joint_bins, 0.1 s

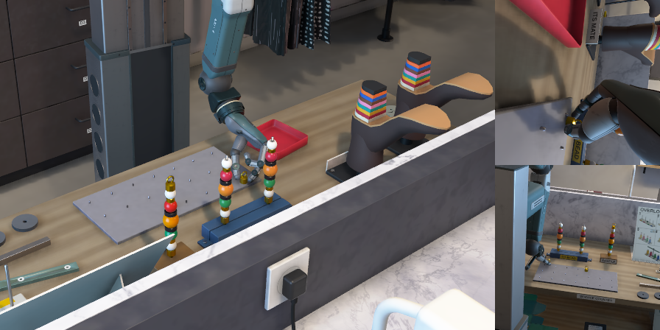R joints -2 99 97 -72 -60, 504 -6 15, 51 -50 -70, 70 71 0, 6, tips 15 31 124, 16 60 126, 6 44 74. Torso joints 936. Base. Camera 1838 -828 1048, -72 44 -54, 50 86 4

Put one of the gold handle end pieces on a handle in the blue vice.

128 127 129 128 128 0 128 128 127 128 128 128 128 128 128 128 128 128 128
